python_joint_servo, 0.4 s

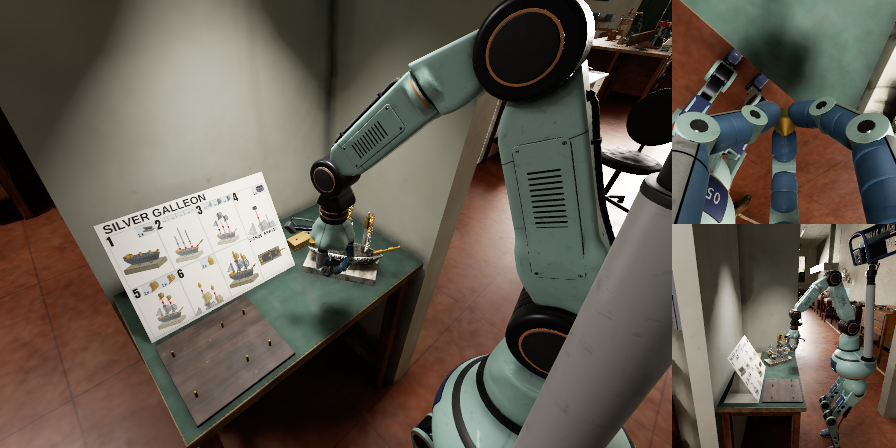R joints -10 13 120 -2 40 86, 388 73 167, 0 0 -100, 26 -96 0, 8, tips 0 -11 146, 11 6 146, -11 6 146. Torso joints 285. Base. Camera -10 448 705, 58 -56 -60, -67 -74 5
arm.servo_j([-0.181, 0.230, 2.091, -0.033, 0.691, 1.508])
arm.gripper.move(0.008)
arm.move_thumb(0.000, -0.011, 0.146)
arm.move_index(0.011, 0.006, 0.146)
arm.move_middle(-0.011, 0.006, 0.146)
torso.move(0.285)
base.move(0.000, 0.000, 0.000)

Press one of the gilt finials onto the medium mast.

arm.servo_j([-0.001, 0.154, 1.955, 0.000, 0.907, 1.271])
arm.gripper.move(0.000)
arm.move_thumb(0.000, 0.000, 0.140)
arm.move_index(-0.004, -0.004, 0.137)
arm.move_middle(0.003, -0.002, 0.137)
